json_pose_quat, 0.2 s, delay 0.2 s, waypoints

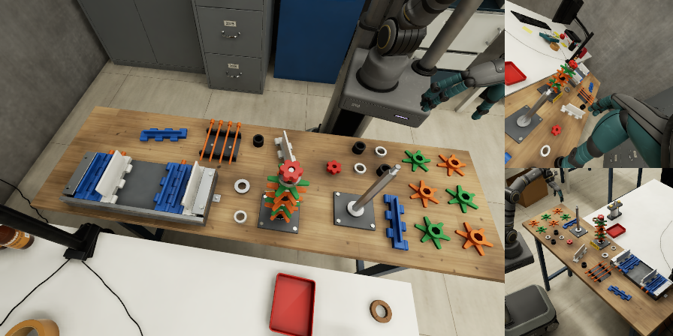R 466 69 317, 1 -7 -100, 15 -99 7, 81, tips 13 -8 104, 18 86 105, 3 86 105. Base. Camera 901 -166 652, -47 -18 -86, -35 94 0
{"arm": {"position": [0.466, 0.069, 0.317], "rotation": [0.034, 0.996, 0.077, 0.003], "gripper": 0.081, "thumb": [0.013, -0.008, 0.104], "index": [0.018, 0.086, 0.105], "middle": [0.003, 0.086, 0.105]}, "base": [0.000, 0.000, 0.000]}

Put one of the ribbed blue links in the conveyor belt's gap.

{"arm": {"position": [0.504, 0.088, 0.232], "rotation": [0.036, 0.996, 0.077, 0.001], "gripper": 0.045, "thumb": [0.013, 0.011, 0.105], "index": [0.018, 0.066, 0.106], "middle": [0.003, 0.066, 0.105]}}
